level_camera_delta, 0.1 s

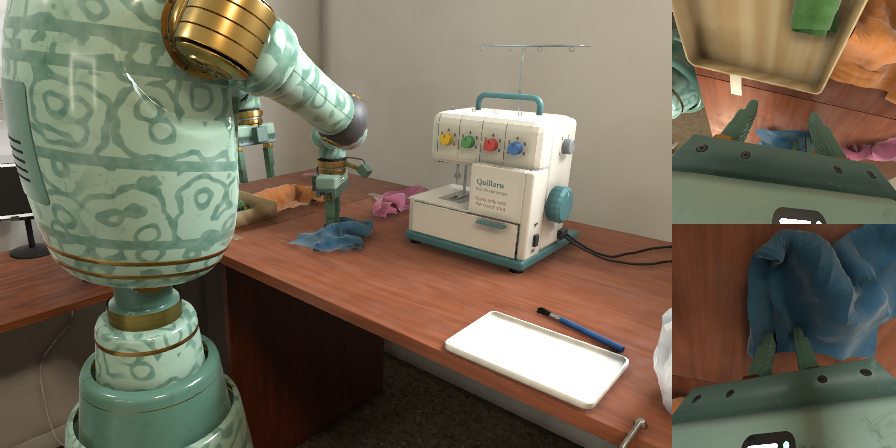R -6 396 1242, 2 100 0, -26 0 -96, 27. L -189 296 1296, 12 98 -13, 70 0 72, 70. Base. Camera 416, 0 31 95, 100 0 0

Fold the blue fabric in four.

R500499502500500500498 L500500500
